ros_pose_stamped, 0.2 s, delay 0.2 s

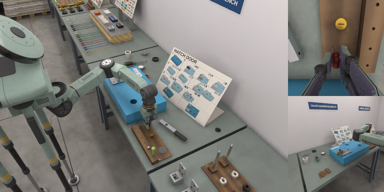R 660 -230 59, 0 0 -100, -100 0 0, 13. Base. Camera 258 -981 1042, 33 67 -67, 90 -45 0
pose: {position: {x: 0.6599, y: -0.2301, z: 0.0590}, orientation: {x: 0.709, y: -0.706, z: 0.001, w: 0.002}}
gripper: {position: 0.0133}
base: {forward: 0.0000, left: 0.0000, turn_left: 0.000}

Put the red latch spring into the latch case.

pose: {position: {x: 0.6605, y: -0.2282, z: 0.0746}, orientation: {x: 0.709, y: -0.705, z: 0.001, w: 0.002}}
gripper: {position: 0.0094}
